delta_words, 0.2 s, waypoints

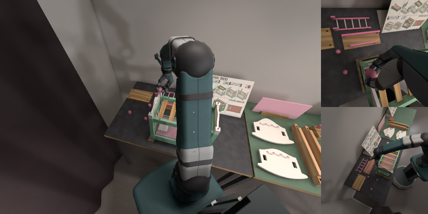R -2 556 614, -56 80 -21, 75 60 28, 22, tips 15 28 124, 22 65 126, 4 65 125. Base. Camera 895, 0 77 64, 100 0 0

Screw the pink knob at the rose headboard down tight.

R left 1 near 2 cw 55 close 14t503516496i499489497m500497499 B500500500
